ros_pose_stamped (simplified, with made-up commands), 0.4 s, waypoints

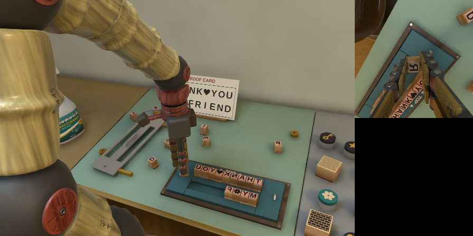R 348 -86 98, 0 2 -100, 96 29 1, 21. Base. Camera -248 -199 675, 81 14 -57, 10 -99 -11
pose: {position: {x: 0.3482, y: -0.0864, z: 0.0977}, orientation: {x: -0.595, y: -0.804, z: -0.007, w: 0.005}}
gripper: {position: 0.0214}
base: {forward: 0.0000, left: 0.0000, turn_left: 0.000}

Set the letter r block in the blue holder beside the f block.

pose: {position: {x: 0.3212, y: -0.1821, z: 0.0750}, orientation: {x: -0.807, y: -0.591, z: 0.002, w: 0.002}}
gripper: {position: 0.0185}
base: {forward: 0.0002, left: 0.0001, turn_left: 0.000}
